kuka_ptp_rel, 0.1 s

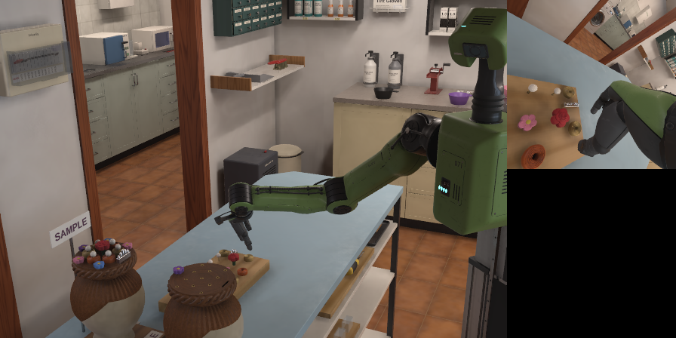R joints 20 43 73 -103 67, 411 -578 902, -30 1 -95, -2 -100 -1, 36, tips 15 12 124, 15 81 126, 6 44 74, -10 40 66. Torso joints 762. Base. Camera 979 1012 1734, -33 -88 -33, -93 36 -3

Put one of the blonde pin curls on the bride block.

PTP_REL {A1 -0.95, A2 -0.12, A3 -0.24, A4 1.60, A5 0.14}
